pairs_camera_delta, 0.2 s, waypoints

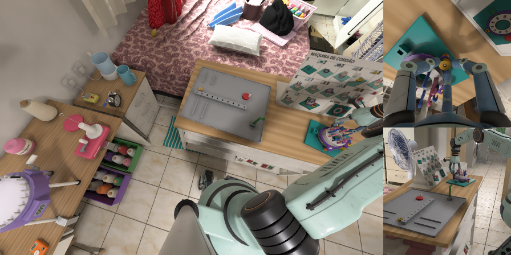R 796 -11 689, -1 36 93, 99 13 -4, 24, tips 0 -24 145, 14 11 145, -15 10 145. Base. Camera 704, 0 -36 -93

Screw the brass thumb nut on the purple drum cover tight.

position x=+4 y=-2 z=+5 rotation rx=+1.6 ry=-1.4 rz=-6.5 grip=-1 thumb thumb_x=+0 thumb_y=+0 thumb_z=+0 index index_x=+0 index_y=+0 index_z=+0 middle middle_x=+1 middle_y=+0 middle_z=+0 | base forward=+0 left=+0 turn_left=+0.0
